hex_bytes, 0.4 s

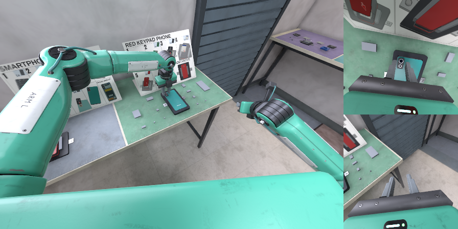R 351 450 408, 9 65 76, 99 -1 -11, 34. L -35 508 565, -4 100 6, 88 1 47, 25. Base. Camera 1388, 0 79 61, 100 0 0

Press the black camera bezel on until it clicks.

800800800800800800AFD863804821805807801E81800800800
